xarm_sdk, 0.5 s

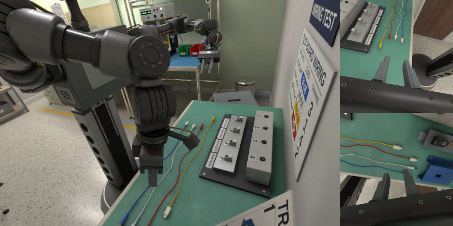R 559 -279 952, -16 -11 -98, 54 -84 1, 30. L 438 352 986, 8 -78 -62, -100 -10 0, 30. Base. Camera 799 -474 1309, -53 67 -52, 83 53 -15
right.set_servo_cartesian([559.3, -279.3, 952.3, 179.6, 11.3, 32.5])
right.set_gripper_position(228)
left.set_servo_cartesian([437.9, 352.4, 985.5, -179.8, -52.0, -84.6])
left.set_gripper_position(232)
base.move(0.0, 0.0, 0.0)

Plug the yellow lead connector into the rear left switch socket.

right.set_servo_cartesian([572.3, -273.4, 899.5, 179.8, 18.9, 89.1])
left.set_servo_cartesian([438.1, 352.6, 985.3, -179.9, -52.0, -84.5])
